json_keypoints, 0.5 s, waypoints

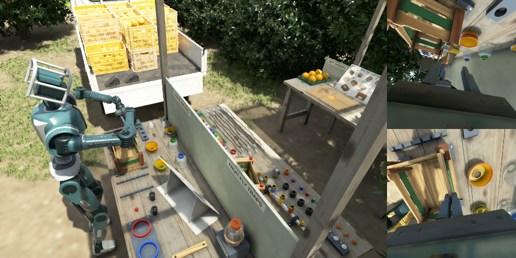R 445 15 180, 0 0 -100, 100 -2 0, 5. L 444 161 204, 18 -83 -52, 97 22 -1, 48. Base. Camera 243 -1412 1297, 34 72 -61, 90 -43 0
{"right": {"points": [444.8, 14.1, 299.6, 432.2, 14.9, 179.6, 457.0, 14.4, 179.5]}, "left": {"points": [422.0, 261.5, 266.2, 477.3, 169.0, 203.4, 410.8, 153.9, 204.1]}, "base": [0.0, 0.0, 0.000]}

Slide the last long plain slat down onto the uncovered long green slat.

{"right": {"points": [445.4, 14.7, 299.4, 434.8, 14.3, 179.5, 454.8, 14.1, 179.4]}, "left": {"points": [390.0, 245.4, 244.4, 460.9, 214.2, 146.7, 409.3, 169.5, 147.3]}, "base": [-0.2, 0.3, 0.000]}
